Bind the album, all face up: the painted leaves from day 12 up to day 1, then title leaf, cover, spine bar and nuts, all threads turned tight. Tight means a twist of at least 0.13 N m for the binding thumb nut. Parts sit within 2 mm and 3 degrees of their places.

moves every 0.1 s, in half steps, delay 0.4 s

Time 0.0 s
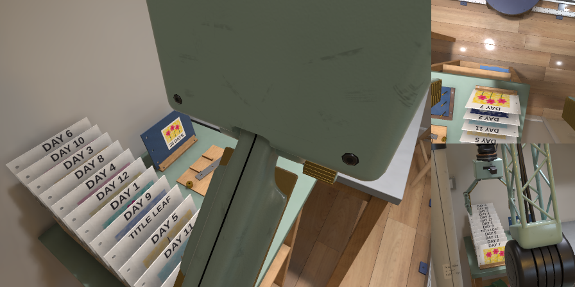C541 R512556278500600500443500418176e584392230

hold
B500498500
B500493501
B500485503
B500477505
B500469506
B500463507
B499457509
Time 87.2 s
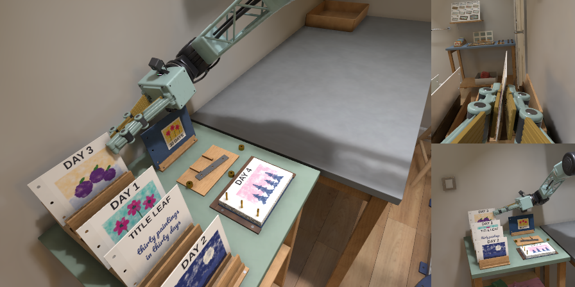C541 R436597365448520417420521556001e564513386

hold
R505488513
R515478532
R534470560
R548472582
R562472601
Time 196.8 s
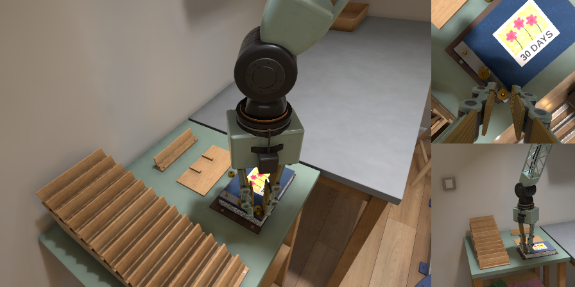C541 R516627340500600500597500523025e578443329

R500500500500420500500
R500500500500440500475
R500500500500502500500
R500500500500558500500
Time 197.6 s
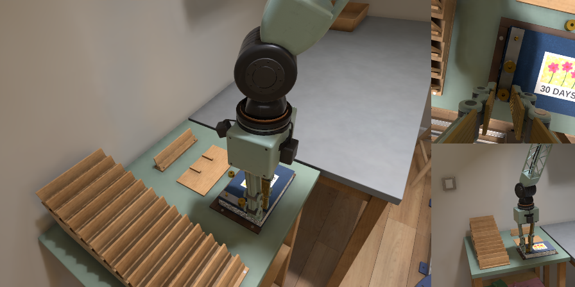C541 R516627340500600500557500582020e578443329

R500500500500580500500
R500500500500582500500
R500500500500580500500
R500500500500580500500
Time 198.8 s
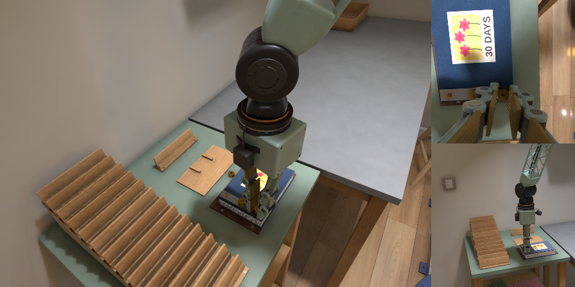C541 R516627340500600500563500423017e578443329

R500500500498582499500
R500500500498580499500
R500500500500580500500
R500500500500580500500
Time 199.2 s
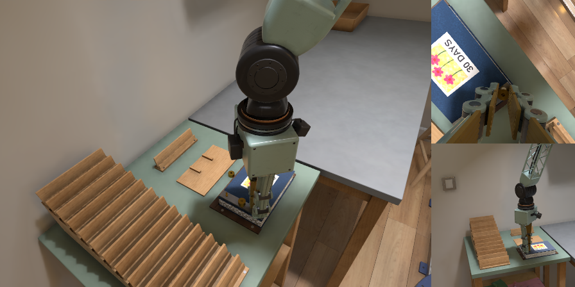C541 R516627340500600500507500400017e578443329

R500500500500580500500
R500500500500582500500
R500500500500580500500
R500500500500580500500
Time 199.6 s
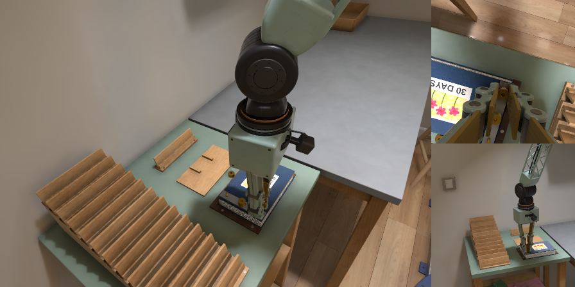C541 R516627340500600500448500415017e578443329

R500500500500582500500
R500500500498582499500
R500500500500580500500
R500502500500580500500
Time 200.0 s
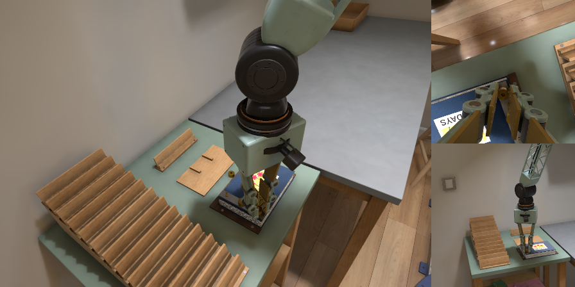C541 R516627340500600500408500460017e578443329

R500502500500580500500
R500500500500580500500
R500502500500580500500
R500502500500580500500
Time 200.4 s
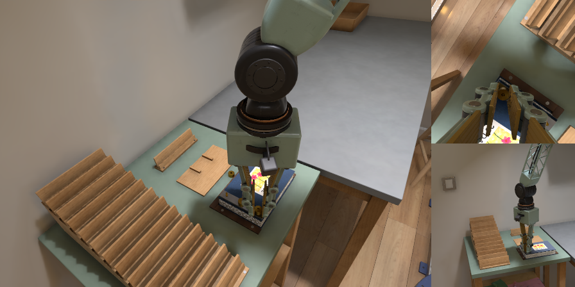C541 R516627340500600500402500521017e578443329

R500502500499580502500
R500502500500580500500
R500502500500582500500
R498502499500566500500
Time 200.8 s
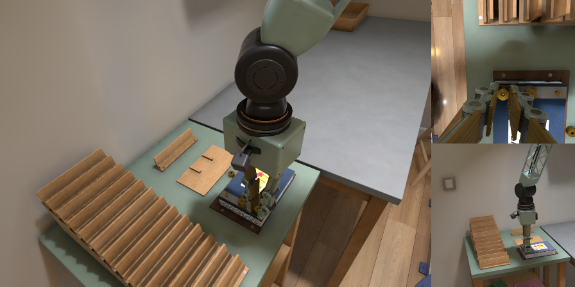C541 R516627340500600500432500574017e578443329

R500502500499532502500
R500502500500508500500
hold
hold
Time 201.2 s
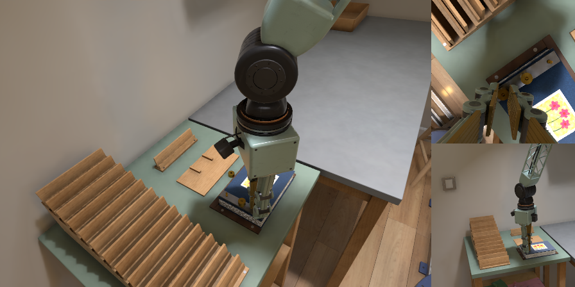C541 R516627340500600500487500599017e578443329

R500500500500466500510
R500500500500430500508
R500500500500418500500
R500500500500418500500
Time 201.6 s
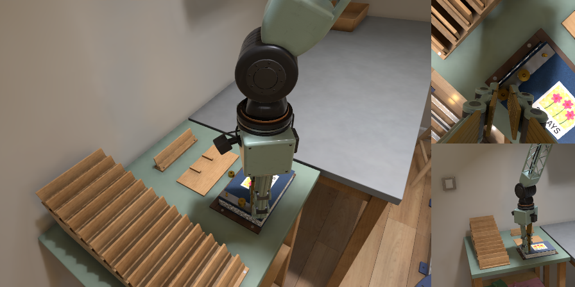C541 R516627340500600500495500600017e578443329

R500500500500420500500
R500500500500420500500
R500500500500420500500
R500500500500420500500
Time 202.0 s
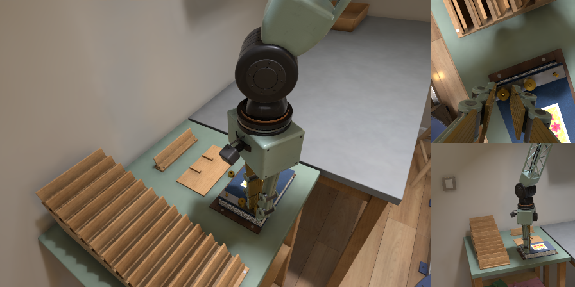C541 R516627340500600500449500586025e578443329

R500500500500420500500
R500500500500418500500
R500500500500420500500
R500498500500420500500
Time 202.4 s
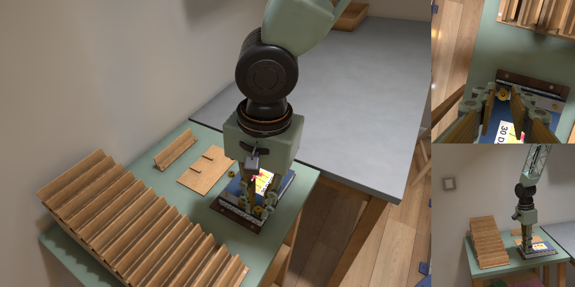C541 R516627340500600500409500541025e578443329

R500498500500418500500
R500500500500420500500
R499502502500420500500
R500500500500420500500
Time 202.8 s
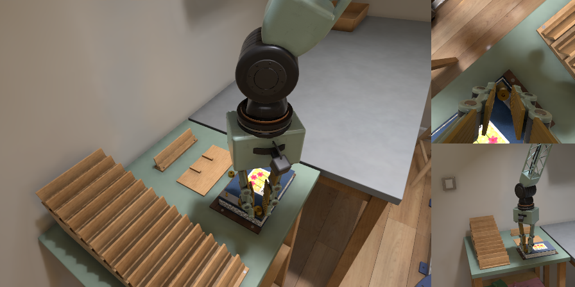C541 R516627340500600500402500480025e578443328

R500498500500420500500
R500500500500418500500
R500502500500420500500
R500500500500420500500
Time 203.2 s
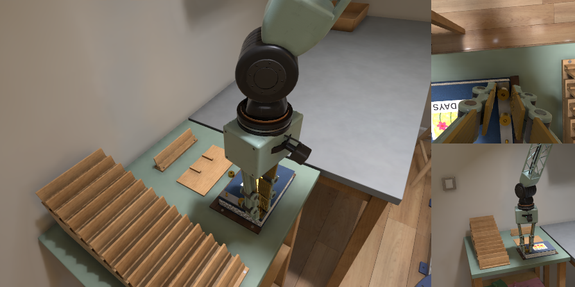C541 R516627340500600500437500422025e578443329

R500498500500420500500
R500500500500420500500
R500502500500418500500
R500500500500418500500
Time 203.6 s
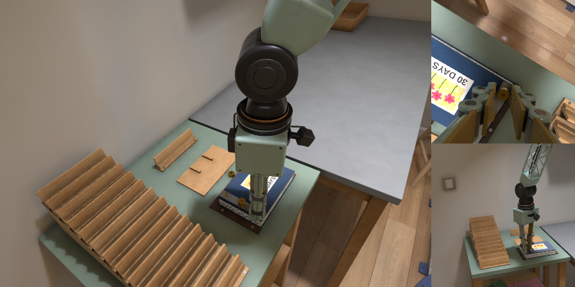C541 R516627340500600500486500401025e578443329

R500500500500420500500
R500500500500420500500
R500500500500420500500
R500500500500420500500
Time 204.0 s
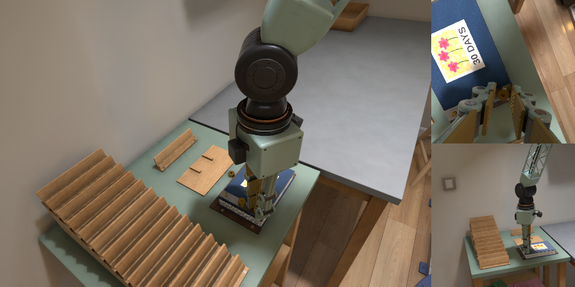C541 R516627340500600500553500415025e578443329

R500500500500420500500
R500500500500420500500
R500500500499420502500
R500500500499420502500
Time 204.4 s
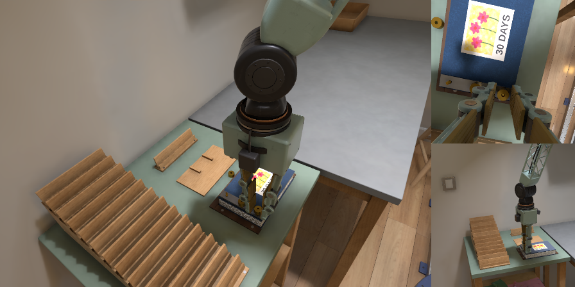C541 R516627340500600500589500454025e578443329

R500500500500420500500
R500500500500418500500
R500500500500418500500
R500500500500420500500
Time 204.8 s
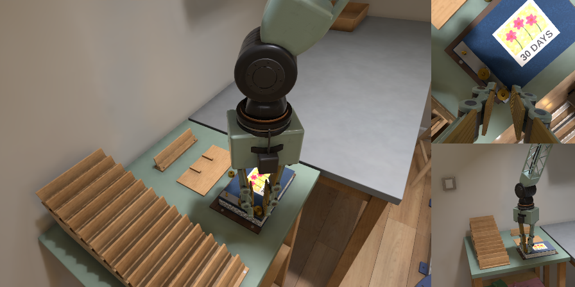C541 R516627340500600499599500514025e578443329

R500500500500420500500
R500500500500440500475
R500500500499502502500
R500500500500558500500
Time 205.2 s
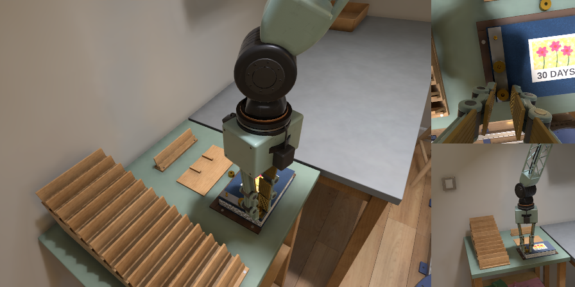C541 R516627340500600500572500569025e578443329

R500500500500580500500
R500500500500582500500
R500500500500582500500
R500500500500582500500
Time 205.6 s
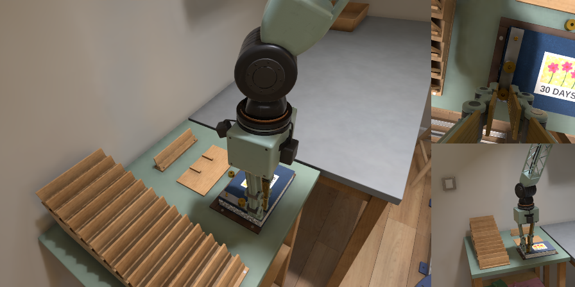C541 R516627340500600499557501582017e578443329

R500500500500582500500
R500500500500580500500
R500500500500580500500
R500500500500580500500
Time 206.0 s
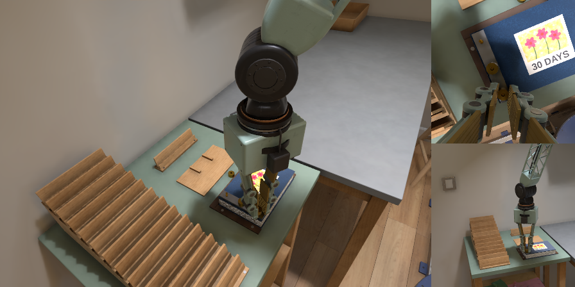C541 R516627340500600500597500526016e578443329

R500500500500582500500
R500500500498582499500
R500500500498580499500
R500500500500580500500
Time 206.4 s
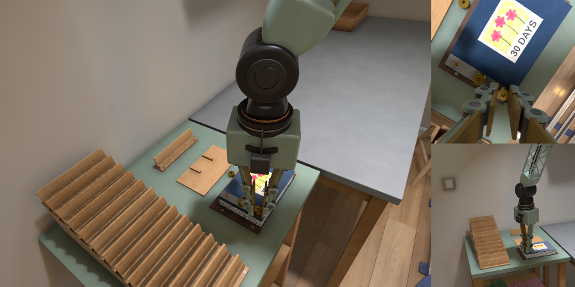C541 R516627340500600500596500473016e578443329

R500500500501580498500
R500500500498580499500
R500500500500582500500
R500500500500582500500
